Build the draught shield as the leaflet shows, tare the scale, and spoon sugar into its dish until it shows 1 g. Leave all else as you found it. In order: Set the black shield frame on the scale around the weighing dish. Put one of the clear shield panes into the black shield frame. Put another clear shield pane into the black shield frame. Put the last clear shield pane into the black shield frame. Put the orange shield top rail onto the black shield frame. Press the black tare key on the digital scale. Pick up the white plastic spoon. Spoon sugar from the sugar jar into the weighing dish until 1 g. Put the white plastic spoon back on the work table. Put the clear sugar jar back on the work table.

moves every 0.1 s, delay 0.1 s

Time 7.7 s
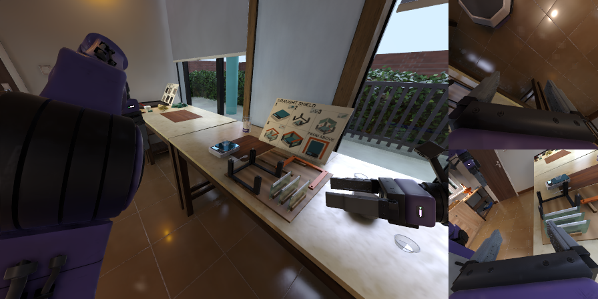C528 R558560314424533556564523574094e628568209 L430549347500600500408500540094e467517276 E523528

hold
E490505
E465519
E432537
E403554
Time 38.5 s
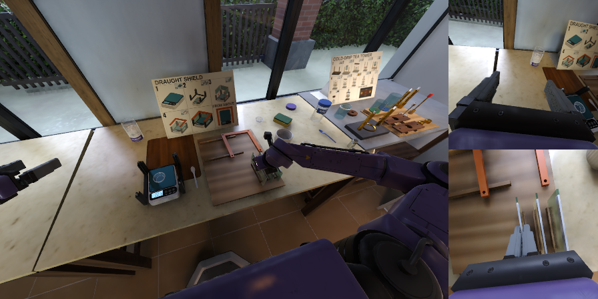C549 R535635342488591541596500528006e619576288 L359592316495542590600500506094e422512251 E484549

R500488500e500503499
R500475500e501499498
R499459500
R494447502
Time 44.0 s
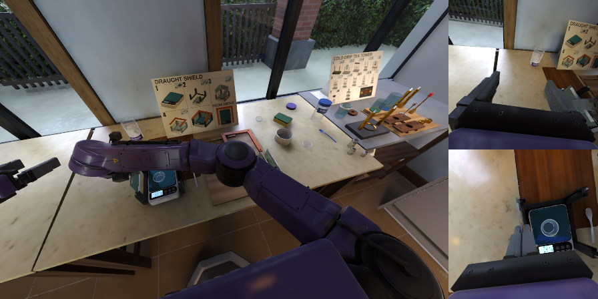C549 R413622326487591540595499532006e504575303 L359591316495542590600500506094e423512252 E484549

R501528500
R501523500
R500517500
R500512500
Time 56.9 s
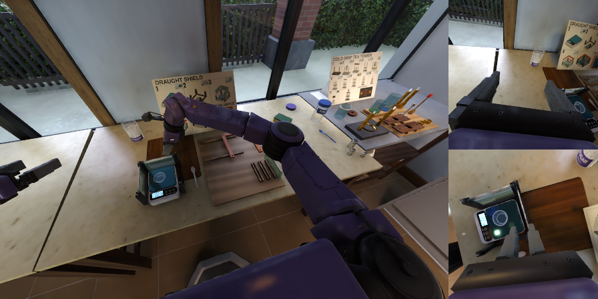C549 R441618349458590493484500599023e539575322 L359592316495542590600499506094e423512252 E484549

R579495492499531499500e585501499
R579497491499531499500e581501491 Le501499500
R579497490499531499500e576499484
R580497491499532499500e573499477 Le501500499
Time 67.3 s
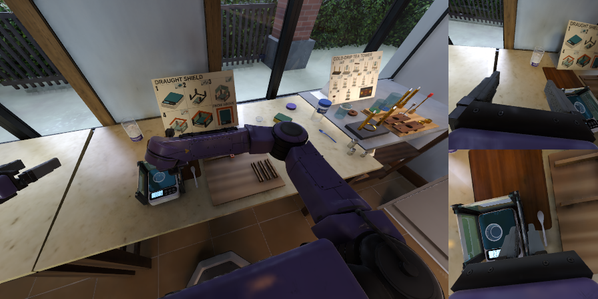C549 R452623335487590541595500530023e542576323 L359592316495542590600499506094e423512252 E484549

R561485530499500500500
R567494538
R568499540
R568499540500500499504
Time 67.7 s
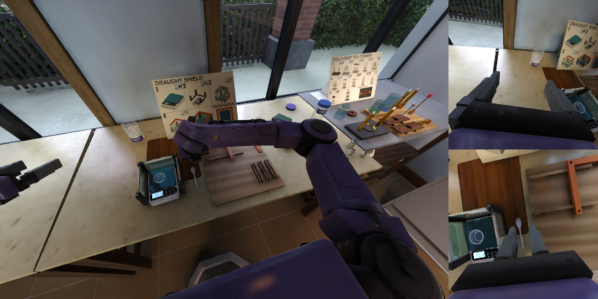C549 R472618344486591540595501530027e560574324 L359593316495542590600500506094e422512252 E484549

R568499539
R568499540
R568500540
R567500540500500500504e548506476
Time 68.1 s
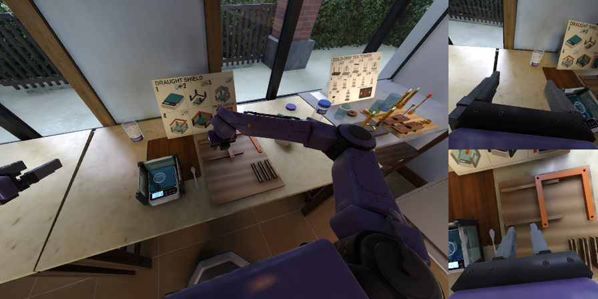C549 R496618358487591540595500531031e582575319 L359593316495542590600499506094e422512252 E484549

R567499540
R567500540
R566502541
R562507541
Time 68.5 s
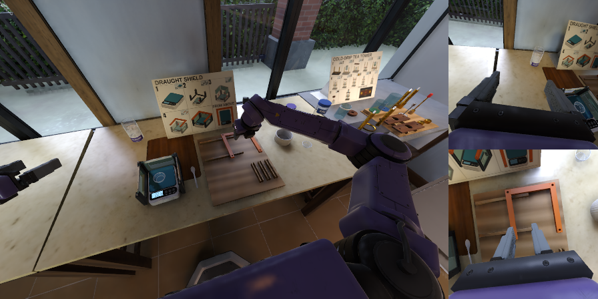C549 R519617372486591540595501531035e598576311 L359592316495542590600500506094e422512252 E484549

R551514539500500499500
R539520535500500499503
R526521527
R516517519
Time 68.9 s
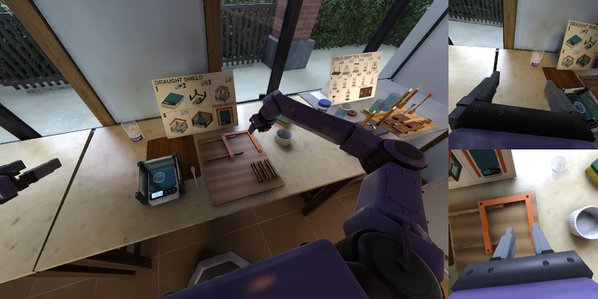C549 R536622385487591540595500531038e604577306 L359592316495542590600500506094e422512252 E484549

R508511510
hold
R500501501
hold
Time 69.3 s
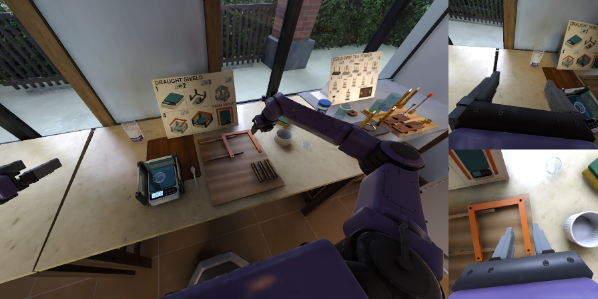C549 R539626389487591540595500531038e604578306 L359592316494542590600500506094e422512252 E484549

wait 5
R499510504500500502500
R499520508499501505500
R498530511498501506500
R498533513499501506500e494517503
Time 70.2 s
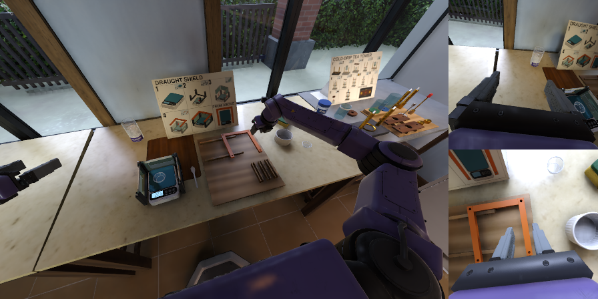C549 R539629390485591540595502531038e603579306 L359592316495542590600500506094e422512252 E484549

R496532512499500504500
R495529511500500503500
R496522509
R497516506
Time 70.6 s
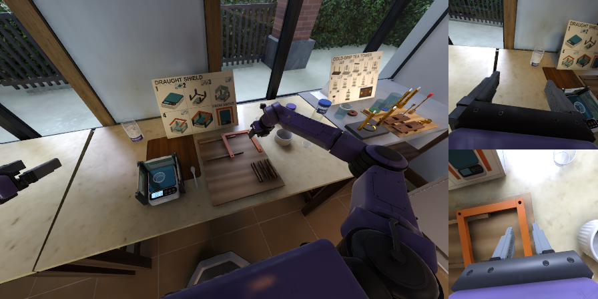C549 R537640394480590538595508530038e600584308 L359592316494542590600500506094e422512252 E484549

R498508504
hold
hold
R500500500500500500462
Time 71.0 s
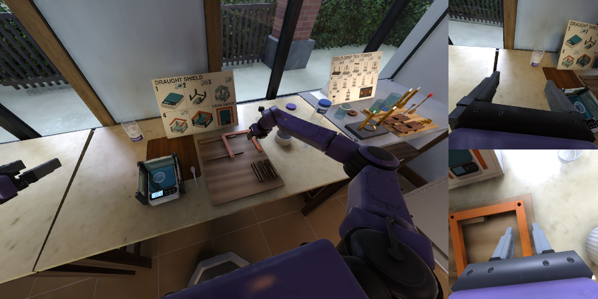C549 R537644396480590538595509530038e599586309 L359592316494542590600500506094e423512252 E484549

hold
hold
hold
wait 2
R500489500
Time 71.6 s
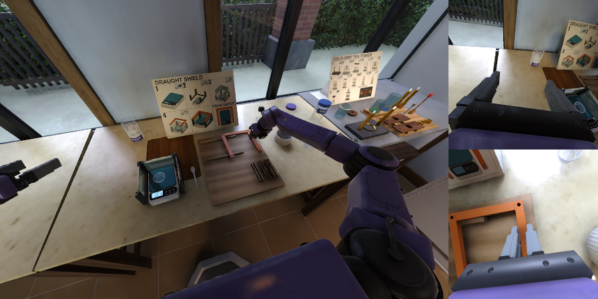C549 R537644396480590539595509530017e599586309 L359592316495542590600500506094e423512252 E484549

R500476500
R499458500
R497445498
R487439490500500499500
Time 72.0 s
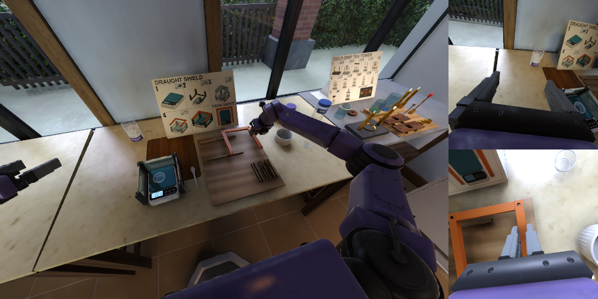C549 R536635396480590539595508530017e599583309 L359592316494542590600500506094e422512252 E484549

R473442481
R455458469
R443477460500500498500e484493511
R435491455e478497514
